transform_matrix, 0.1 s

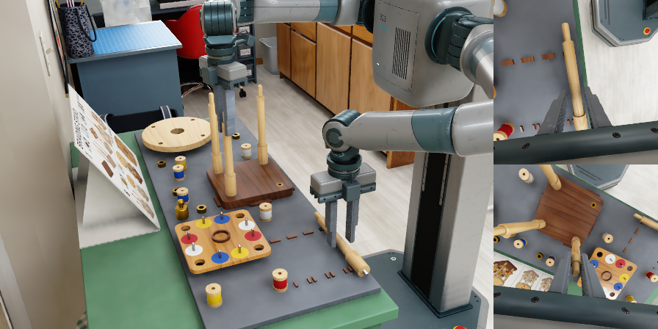R 629 92 225, 0 0 -100, -30 95 0, 19. L 460 363 43, 0 0 -100, -100 -1 0, 34. Base. Camera 917 1204 749, -25 -84 -48, -95 31 -5
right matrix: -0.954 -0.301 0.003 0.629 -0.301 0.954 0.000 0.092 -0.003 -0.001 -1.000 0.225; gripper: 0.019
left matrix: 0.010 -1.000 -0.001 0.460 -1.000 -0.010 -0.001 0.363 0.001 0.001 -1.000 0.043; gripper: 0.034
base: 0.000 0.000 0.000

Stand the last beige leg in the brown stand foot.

right matrix: -0.938 0.347 0.006 0.629 0.347 0.938 -0.002 0.091 -0.006 0.000 -1.000 0.225; gripper: 0.000
left matrix: 0.011 -1.000 0.001 0.460 -1.000 -0.011 -0.002 0.363 0.002 -0.001 -1.000 0.031
